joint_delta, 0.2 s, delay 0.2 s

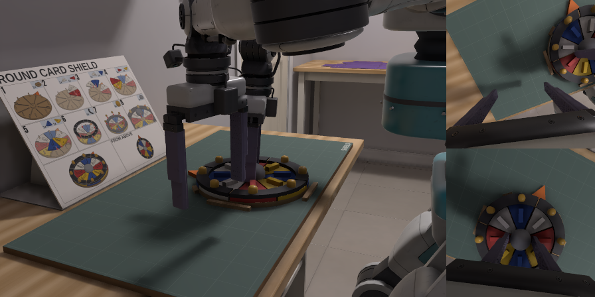R joints 89 0 -109 91 -94 70 76, 390 63 45, 5 1 -100, 27 -96 0, 62. L joints 69 72 -77 124 -99 88 37, 360 308 104, 0 0 -100, -25 -97 0, 128. Torso joints 309. Base. Camera 66 874 359, 42 -86 -29, -90 -43 -2

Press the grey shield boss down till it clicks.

R510503508507508509501500 L500500500500500500500501 B500500500
